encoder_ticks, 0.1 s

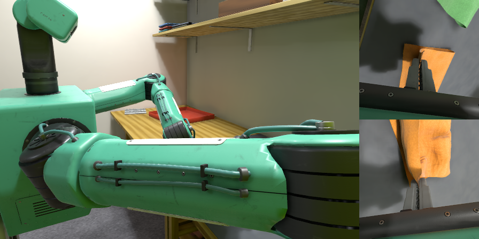R joints 112 60 -123 129 -118 57 -25, 540 -249 34, 48 12 -87, 84 21 50, 3. L joints 100 8 -105 114 67 -89 33, 496 -40 32, 48 12 -87, 84 21 50, 3. Torso joints 493. Base. Camera 60 -707 443, 46 85 -25, 88 -47 0
3324,2725,647,3515,701,2692,1761,3,3182,2135,850,3348,2813,1033,2425,3,493,0,0,2048

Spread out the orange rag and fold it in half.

3312,2734,642,3529,671,2694,1778,17,3175,2125,842,3357,2801,1026,2443,17,493,0,0,2048
